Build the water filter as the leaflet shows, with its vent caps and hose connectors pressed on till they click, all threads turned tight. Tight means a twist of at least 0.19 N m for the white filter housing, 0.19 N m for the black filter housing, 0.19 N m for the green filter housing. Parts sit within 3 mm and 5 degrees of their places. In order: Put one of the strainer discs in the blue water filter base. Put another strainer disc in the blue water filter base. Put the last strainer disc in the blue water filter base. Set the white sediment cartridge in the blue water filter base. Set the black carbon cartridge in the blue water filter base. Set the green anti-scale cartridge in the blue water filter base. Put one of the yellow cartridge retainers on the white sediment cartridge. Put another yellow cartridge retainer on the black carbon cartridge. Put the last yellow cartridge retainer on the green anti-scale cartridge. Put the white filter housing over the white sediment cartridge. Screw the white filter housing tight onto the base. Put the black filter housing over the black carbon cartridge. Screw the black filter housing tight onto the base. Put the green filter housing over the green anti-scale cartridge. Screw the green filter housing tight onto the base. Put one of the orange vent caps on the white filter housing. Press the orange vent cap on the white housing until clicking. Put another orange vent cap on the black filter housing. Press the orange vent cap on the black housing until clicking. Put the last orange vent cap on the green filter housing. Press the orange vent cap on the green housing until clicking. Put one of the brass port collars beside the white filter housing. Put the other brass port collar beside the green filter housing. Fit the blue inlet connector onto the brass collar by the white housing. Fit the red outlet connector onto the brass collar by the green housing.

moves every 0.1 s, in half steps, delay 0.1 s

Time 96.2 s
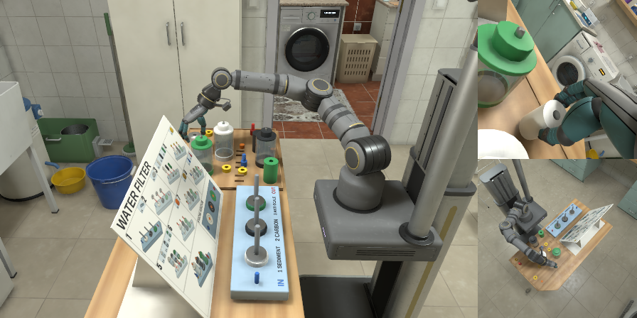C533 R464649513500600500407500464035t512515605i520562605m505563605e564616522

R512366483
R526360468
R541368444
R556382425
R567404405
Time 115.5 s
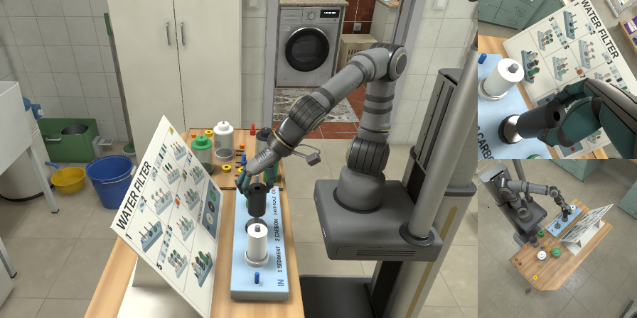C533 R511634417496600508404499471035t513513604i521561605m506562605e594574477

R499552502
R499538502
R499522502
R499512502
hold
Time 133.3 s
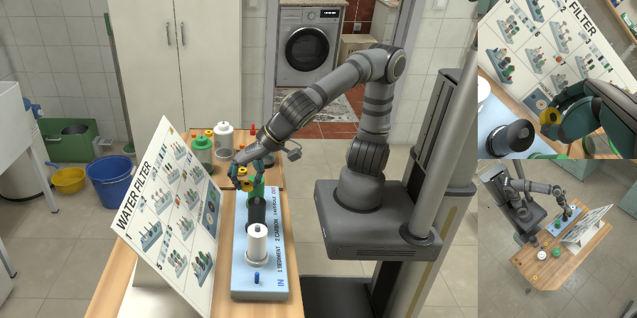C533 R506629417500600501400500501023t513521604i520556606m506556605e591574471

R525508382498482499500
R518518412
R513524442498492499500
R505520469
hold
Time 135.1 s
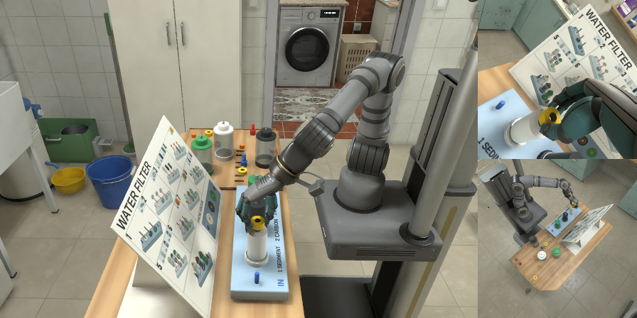C533 R510634393499600500401499488023t514521604i520556606m506556605e586575459

R499518502
R499516502
hold
hold
hold
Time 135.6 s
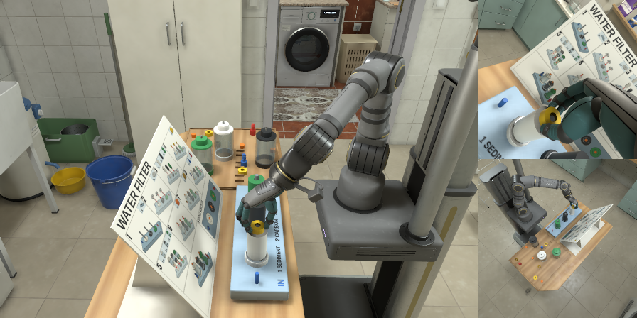C533 R510637393499600500401499488023t514521604i520556606m506556605e586575458

hold
R499500502
hold
hold
R500500504
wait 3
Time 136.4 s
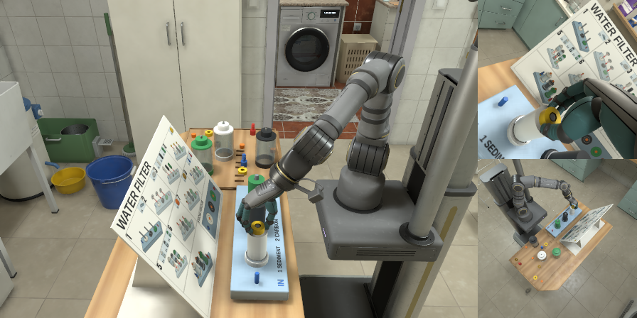C533 R510638394500600500401499488023t514521604i520556606m506556605e586575458

hold
Rt500507499i499497499m500497499
R497498501500502500500t500499500i500499500m500499500
Ri500501500m500501500
R499496502500504500500t500499500i500502500m500502500
R499486502t500499500i500503500m500503500
R498472504t500498500i500503500m500503500
R492452514t500494500i500507500m500506500
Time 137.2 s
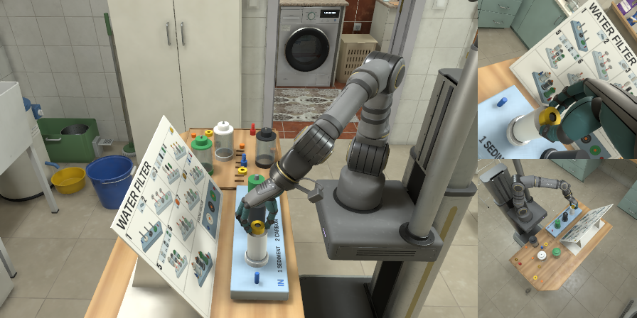C533 R510637394499600500401499490028t513518605i520559606m506559605e586575458

R480436530t500499500i500502500m500502500
R461434561500502500500t499496500i500505500m500505500
R444438589
R433452612500504500500
R427464625
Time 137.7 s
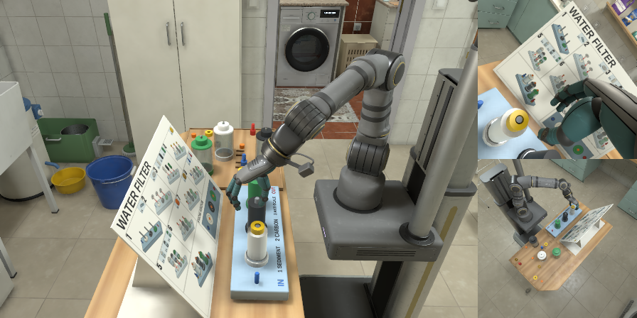C533 R505626402499600500400499491039t513514605i520565606m506565605e587574462

R426476633500504500500
R428486639
R432494640500504500500
R435498642500504500500
R439502644502506501500
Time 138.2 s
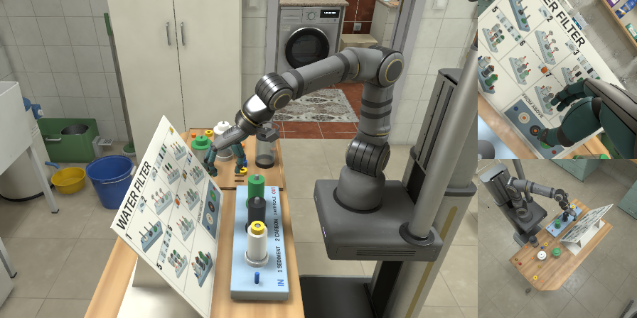C533 R492622427500600500400500493040t513513605i520566606m506566605e588574467

R443504645502506501500
R446508647502506501500
R448510648500506500500
R452514648500506500500
R456516649500506500500
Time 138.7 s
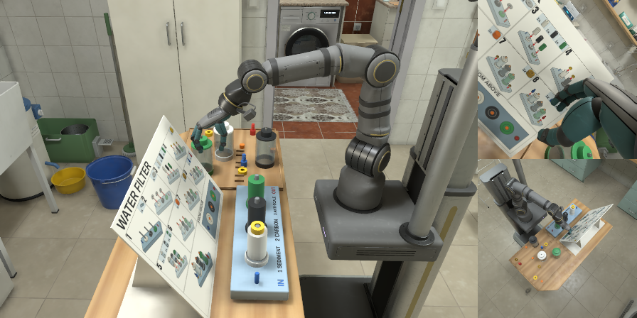C533 R481623455500600500400500497040t513513605i520566606m506566605e586574468

R461518649500506500500e455508479
R464522651500506500500
R467522650502506501500
R470524651502506501500
R475528651502506501500
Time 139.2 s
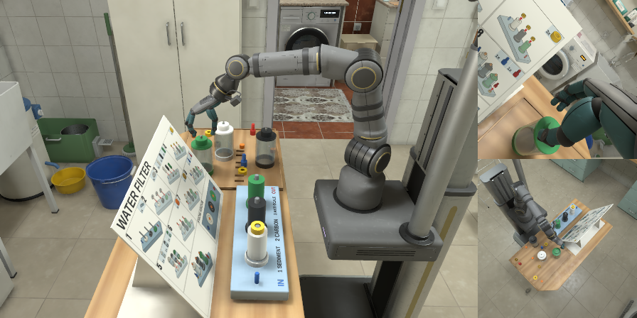C533 R475627483500600500400500501040t513513605i520566606m506566605e577576465

R479532651
R484536651499506502500
R487540650
R491544650499506502500
R494548647
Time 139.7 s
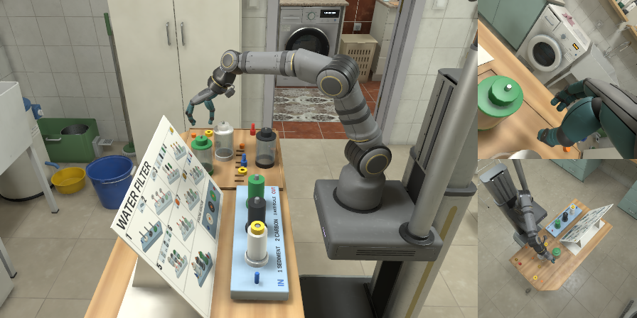C533 R471633511500600500400500504040t513513605i520566606m506566605e563581468

R499554647502504501500e436552563
R501560641502504501500
R504570636
R506578626500504500500
R508584607
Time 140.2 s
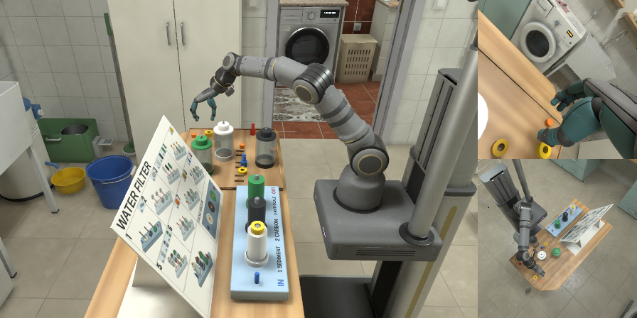C533 R471644538500600500400500507040t513513605i520566606m506566605e551591480

R508584583
R506574553
R504560530
R502538514
hold
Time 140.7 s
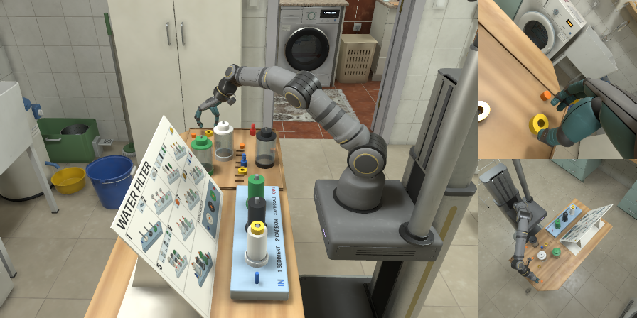C533 R472659551500600500400500508040t513513605i520566606m506566605e546600491

hold
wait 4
R501498498
hold
hold
hold
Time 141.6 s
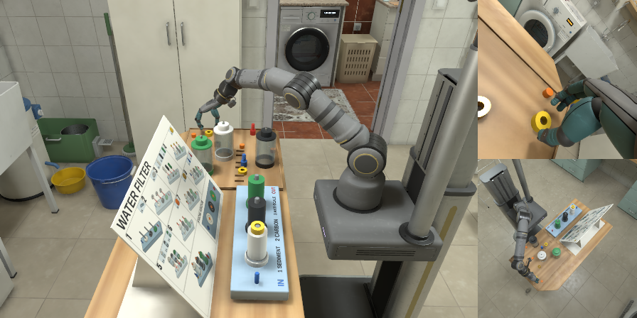C533 R473660552500600500400500508040t513513605i520566606m506566605e546600492

hold
R500504500
R500512500500502500500
R500520500
R500526500
R500526500
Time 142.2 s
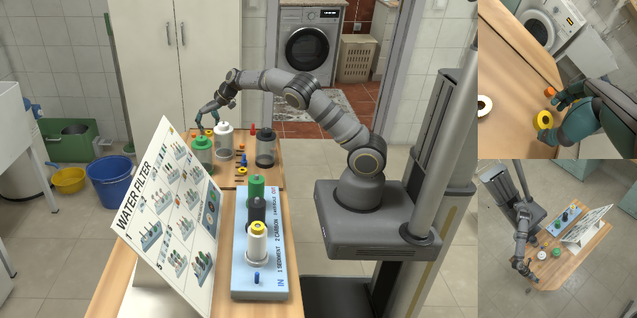C533 R473662552500600500400500508040t513513605i520566606m506566605e546600492

R500524500t500504500i500496500m500497500
R500516500500498500500t500505500i499497500m500498500
R500510500t501509499i499495499m500496499
R500506500t500504500i500495500m500496500
R498502499500500500500t500504500i500494500m500495500
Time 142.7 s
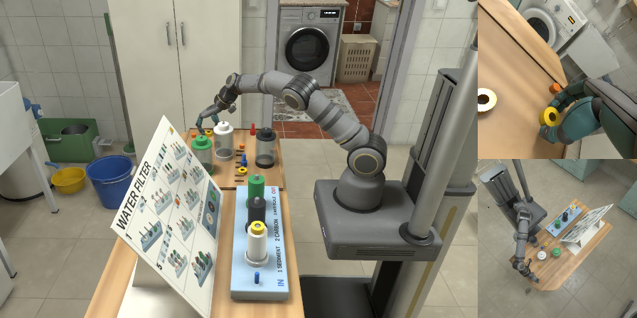C533 R473666552500600500400500508030t513519604i520562605m506563605e545601492

Rt499503500i500495500m500496500
Ri500494500m500495500
R500500500t500499500i500499500m500495500
R500498500t500501500i500498500m499500500
R500490500t501507499i499497499m500499499
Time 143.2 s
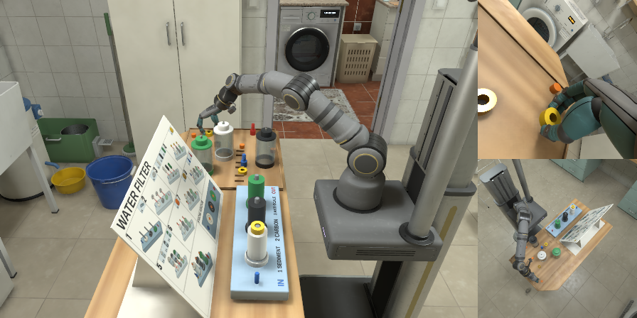C533 R473666552500600500400500508025t512519605i520557606m506557605e545601492

R500476500t501513497i499494498m500498498
R500452496t501513497m500496498
R501430489t501513497i499493498m500494499
R499406473m500494499e513468471
R500390452e520458456
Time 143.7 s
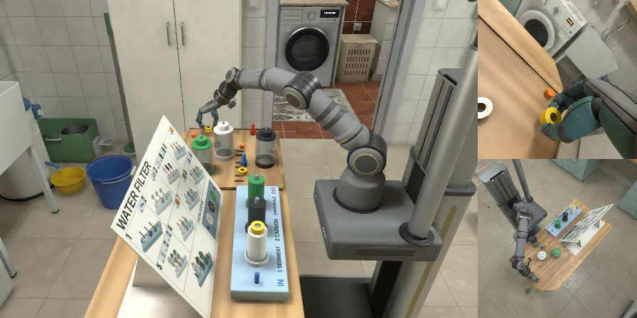C533 R472659551500600500400500508022t512522604i520556605m505557605e546600491

R499388425
R501394402t501513497i499492498
R503406383
R507420369
R509434359
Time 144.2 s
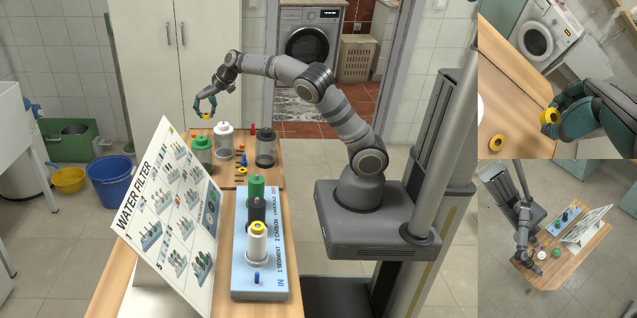C533 R472639535500600500400500508022t512522605i520556605m506557605e551590481

R514444355
R517454352
R522462352500498500500
R526470351
R530476351
